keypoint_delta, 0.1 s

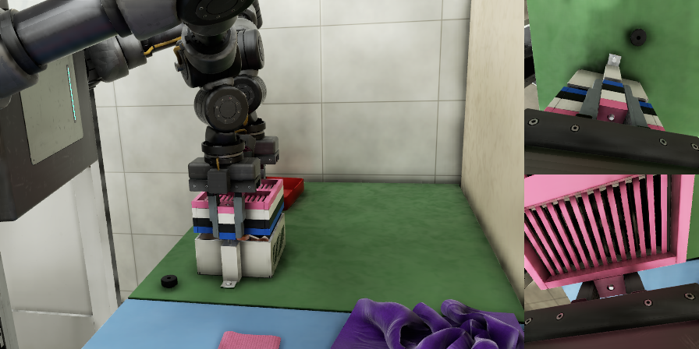R -72 324 837, 0 100 0, 98 0 -21, 28. L -36 324 1013, 0 100 0, 98 0 -20, 28. Base. Camera 419, -1 27 96, 100 5 0

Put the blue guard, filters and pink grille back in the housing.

R500510501528500494473500506 L500511499472500505527500495 B500500500
